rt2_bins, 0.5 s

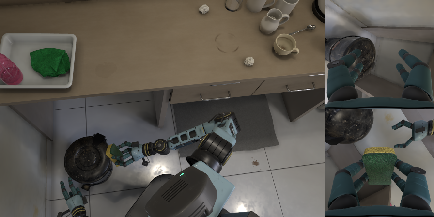R 398 -71 542, 68 64 -35, -39 73 56, 45, tips 19 -30 131, 19 31 131, -19 31 131, -19 -31 131. L 490 171 465, 82 -35 -46, 43 -17 89, 80, tips 19 48 131, 19 -48 131, -19 -48 131, -19 48 131. Camera 127 77 1847, 18 -33 -93, -80 -60 6

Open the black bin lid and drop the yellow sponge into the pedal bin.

0 128 128 93 128 128 128 186 128 128 128 128 128 128 128 128 128 128 128 128 128 128 93 128 128 128 71 128 128 128 128 128 128 128 128 128 128 128 128
